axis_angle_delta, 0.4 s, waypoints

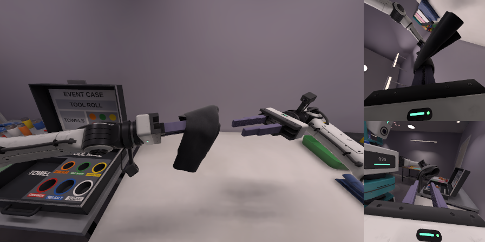R 501 -94 1191, -42 91 0, 91 42 0, 39. L 454 22 1215, 43 -90 0, 59 28 -76, 5. Base. Head 12 30. Camera 158 19 1393, 85 18 -50, 21 -98 0

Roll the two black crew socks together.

left position: -0.3 -0.3 0.8; rotation: 0.46 -0.88 -0.08 9.0; gripper: 0.0
base: 0.0 0.0 0.0
